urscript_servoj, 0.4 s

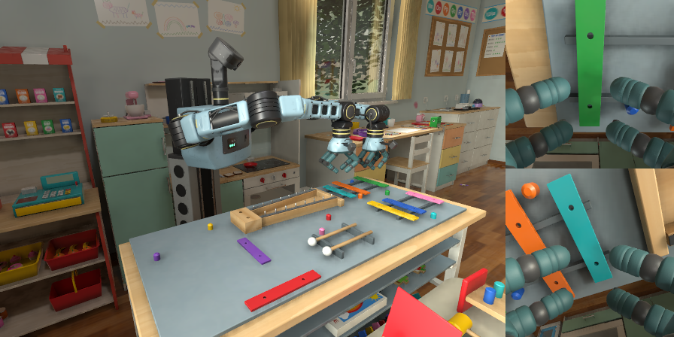R joints 106 -5 -106 59 -67 84 22, 504 70 92, 0 0 -100, -78 -62 0, 24, tips 19 -20 109, 19 20 109, -19 20 109, -19 -20 109. L joints 100 32 -104 62 -79 87 -92, 598 237 71, 0 0 -100, -50 -86 0, 25, tips 19 21 109, 19 -20 109, -19 -20 109, -19 20 109. Torso joints 540. Base. Camera 701 -904 390, -48 84 -27, 87 49 -4
servoj([1.8541, -0.0930, -1.8526, 1.0339, -1.1697, 1.4631, 0.3909]) # right
rq_move(200) # right
set_thumb([0.019, -0.020, 0.109]) # right
set_index([0.019, 0.020, 0.109]) # right
set_middle([-0.019, 0.020, 0.109]) # right
set_ring([-0.019, -0.020, 0.109]) # right
servoj([1.7463, 0.5557, -1.8102, 1.0794, -1.3714, 1.5115, -1.5989]) # left
rq_move(199) # left
set_thumb([0.019, 0.021, 0.109]) # left
set_index([0.019, -0.020, 0.109]) # left
set_middle([-0.019, -0.020, 0.109]) # left
set_ring([-0.019, 0.020, 0.109]) # left
set_torso([0.540])
set_base([0.000, 0.000, 0.0000])

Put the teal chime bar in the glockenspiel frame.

servoj([1.7962, -0.1193, -1.8433, 0.9927, -1.2197, 1.4519, 0.0215]) # right
rq_move(198) # right
set_thumb([0.019, -0.020, 0.110]) # right
set_index([0.019, 0.021, 0.109]) # right
set_middle([-0.019, 0.021, 0.109]) # right
set_ring([-0.019, -0.021, 0.109]) # right
rq_move(197) # left
set_index([0.019, -0.021, 0.109]) # left
set_middle([-0.019, -0.021, 0.109]) # left
set_ring([-0.019, 0.021, 0.109]) # left
set_base([0.000, 0.000, -0.0001])
